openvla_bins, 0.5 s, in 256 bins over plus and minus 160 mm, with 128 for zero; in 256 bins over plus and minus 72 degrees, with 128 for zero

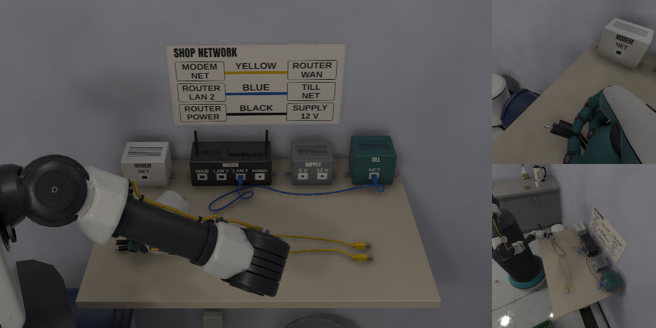R -273 190 1372, -43 79 44, -19 -56 81, 0, tips 16 37 106, 19 54 108, 7 45 63, -10 42 56, -22 42 51. Base. Camera 994, -2 -81 -59

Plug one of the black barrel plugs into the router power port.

153 112 157 126 144 133 0 128 129 127 128 127 128 128 128 128 128 128 128 128 128 128 128 128 128
